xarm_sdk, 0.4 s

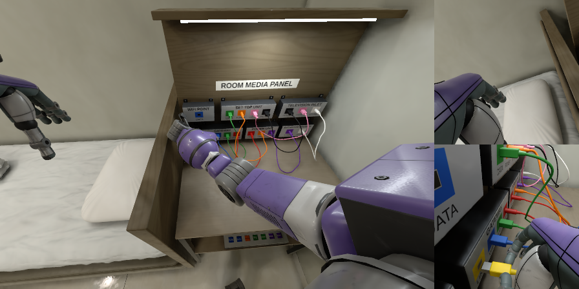R 614 -231 863, 46 -19 -87, -42 -91 -3, 4, tips 18 33 107, 20 59 109, 7 45 62, -10 44 55. L 468 153 1187, 0 0 -100, -100 0 0, 96, tips 15 12 123, 21 -106 124, 4 -106 125, -13 -107 122. Base. Head -27 46. Camera 131 -36 1376, 62 -31 -72, -45 -89 0
right.set_servo_cartesian([614.0, -230.7, 862.5, -177.9, -30.0, -26.0])
right.set_gripper_position(35)
right.move_thumb(18.1, 33.0, 106.8)
right.move_index(19.9, 58.8, 109.4)
right.move_middle(6.6, 45.1, 61.6)
right.move_ring(-10.1, 44.1, 55.1)
left.set_servo_cartesian([468.2, 152.7, 1187.2, -179.9, -0.1, -90.0])
left.set_gripper_position(850)
left.move_thumb(15.1, 12.0, 123.1)
left.move_index(21.1, -105.7, 124.2)
left.move_middle(4.0, -106.2, 125.3)
left.move_ring(-12.5, -106.9, 121.5)
base.move(0.0, 0.0, 0.0)
head.move(-26.8, 45.8)

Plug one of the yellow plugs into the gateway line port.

right.set_servo_cartesian([614.1, -232.5, 862.7, -177.8, -29.1, -28.0])
right.set_gripper_position(0)
right.move_thumb(19.2, 47.0, 99.2)
right.move_index(21.1, 42.9, 99.2)
right.move_middle(6.6, 45.3, 61.2)
right.move_ring(-10.1, 43.9, 54.6)
left.set_servo_cartesian([468.2, 152.5, 1187.4, -179.9, -0.1, -90.0])
